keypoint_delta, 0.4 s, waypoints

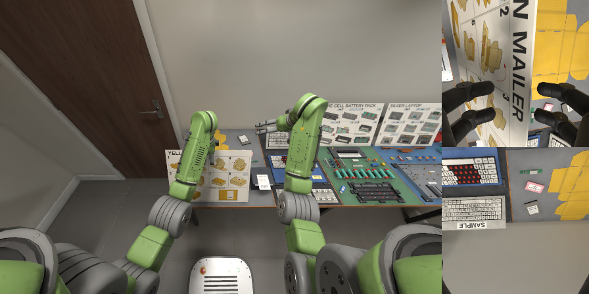R 270 471 519, 0 84 55, -100 0 1, 126, tips 18 -101 127, 18 101 130, -18 101 130, -18 -101 130. L -58 572 449, 0 98 21, 2 -21 98, 48, tips 18 32 131, 18 -32 131, -18 -32 131, -18 32 130. Base. Camera 810, 0 75 66, 100 0 0

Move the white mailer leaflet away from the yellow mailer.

R500500500t500499499i500501499m500501499r500499499 L500500500500503485500497514t500491500i500508500m500508500r500492500 B500500500
